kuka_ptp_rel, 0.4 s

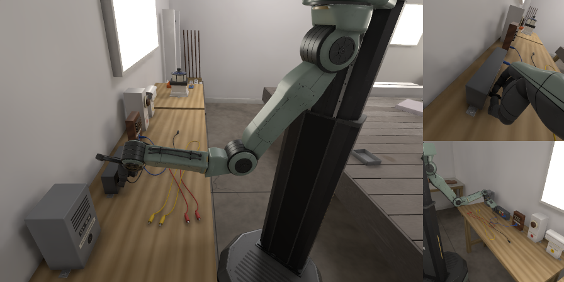R joints 41 26 76 -38 -84 98, 487 -519 38, 26 -24 -93, -69 -73 -1, 1, tips 19 42 128, 24 69 132, 8 54 76, -14 51 67. Torso joints 651. Base. Camera 784 193 627, -67 -56 -49, -66 75 4

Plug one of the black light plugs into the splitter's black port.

PTP_REL {A1 -0.13, A2 -3.84, A3 9.90, A4 0.52, A5 -5.30, A6 -3.77}
GRIP(12.4)
SET_thumb({thumb_x 2.4, thumb_y -9.6, thumb_z 0.0})
SET_index({index_x -1.1, index_y 9.8, index_z -1.2})
SET_middle({middle_x 0.0, middle_y -0.5, middle_z 6.6})
SET_ring({ring_x 0.0, ring_y -1.5, ring_z 6.1})
